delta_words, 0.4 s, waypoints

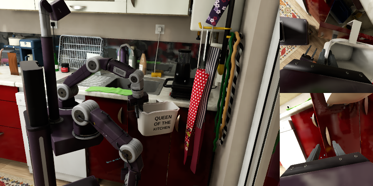R -24 833 1117, -3 0 100, 100 0 3, 49. L 18 549 1180, 9 97 20, 93 -16 33, 12. Camera 1412, 1 32 95, 100 -4 0

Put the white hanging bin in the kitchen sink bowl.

R right 0 L left 53 up 126 near 7 tipaway 1 cw 5 tipright 1 close 12
